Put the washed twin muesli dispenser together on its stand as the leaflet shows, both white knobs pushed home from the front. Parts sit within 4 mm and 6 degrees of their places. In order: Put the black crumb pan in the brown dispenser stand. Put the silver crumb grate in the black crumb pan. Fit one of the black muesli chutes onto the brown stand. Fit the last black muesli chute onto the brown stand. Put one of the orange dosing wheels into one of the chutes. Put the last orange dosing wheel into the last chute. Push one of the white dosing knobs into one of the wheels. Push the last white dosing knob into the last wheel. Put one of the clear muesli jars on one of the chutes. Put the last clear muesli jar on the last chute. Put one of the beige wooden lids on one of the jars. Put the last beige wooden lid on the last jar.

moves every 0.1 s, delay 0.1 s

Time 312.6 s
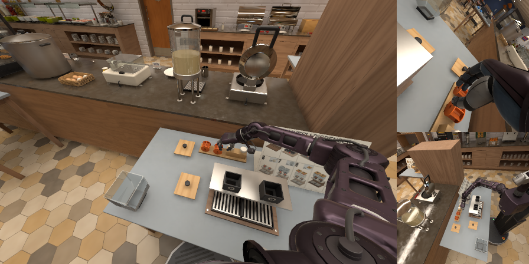C546 R530638356498599515404494526018t512523605i520554606m505554605r492534555l482533550e588576296 E486546

R495527543509501493500t500501500i499500500m501500500r500500501l501500500
R496524535508501494500i500502501m500502501r500500501l500500501
R496522528506501496500r500500501l500500501
R498519518
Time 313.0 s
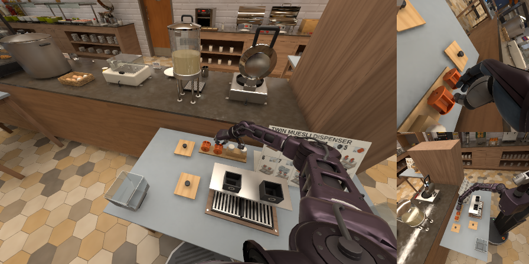C546 R529648372505597525404499526013t513527604i520553605m505552605r492534556l482533550e575583303 E486546

R499515510502500499500m500501500
R500509504
R499504501501500499500
hold
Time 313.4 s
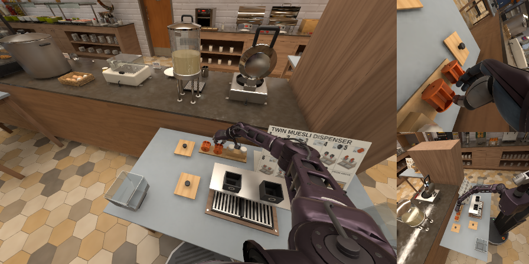C546 R529654377506596527404499526015t512525605i520553606m505553605r492534555l482533550e571586304 E486546

hold
hold
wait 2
R500498498
hold
